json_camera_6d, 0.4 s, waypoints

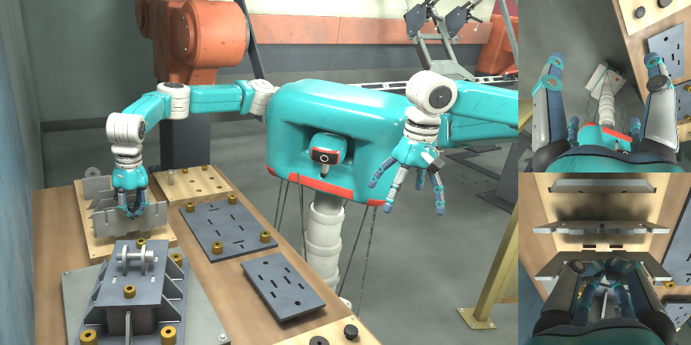R -309 96 991, -7 90 42, 95 19 -25, 5, tips 0 -9 122, 9 0 123, 0 10 122, -9 0 123. L 296 47 825, -7 90 42, -68 27 -68, 126, tips 0 73 123, 73 0 123, 0 -73 123, -73 0 123. Base. Camera 616, 7 -90 -43
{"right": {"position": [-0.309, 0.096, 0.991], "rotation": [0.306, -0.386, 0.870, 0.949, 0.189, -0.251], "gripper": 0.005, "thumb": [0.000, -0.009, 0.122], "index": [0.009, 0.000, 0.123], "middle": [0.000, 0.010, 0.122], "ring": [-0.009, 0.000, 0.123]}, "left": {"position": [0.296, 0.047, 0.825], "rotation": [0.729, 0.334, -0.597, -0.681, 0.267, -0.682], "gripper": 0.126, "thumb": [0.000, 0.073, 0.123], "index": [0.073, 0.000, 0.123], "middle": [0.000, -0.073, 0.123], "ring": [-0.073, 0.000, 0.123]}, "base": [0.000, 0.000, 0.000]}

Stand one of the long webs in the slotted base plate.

{"right": {"position": [-0.260, 0.032, 0.986], "rotation": [0.115, -0.416, 0.902, 0.991, 0.110, -0.075], "gripper": 0.000, "thumb": [0.000, 0.012, 0.107], "index": [-0.021, 0.000, 0.097], "middle": [0.000, -0.019, 0.098], "ring": [0.021, 0.000, 0.097]}, "left": {"position": [0.297, 0.047, 0.825], "rotation": [0.723, 0.336, -0.603, -0.687, 0.262, -0.678], "gripper": 0.126, "thumb": [0.000, 0.073, 0.123], "index": [0.073, 0.000, 0.123], "middle": [0.000, -0.073, 0.123], "ring": [-0.073, 0.000, 0.123]}, "base": [0.000, 0.000, 0.000]}
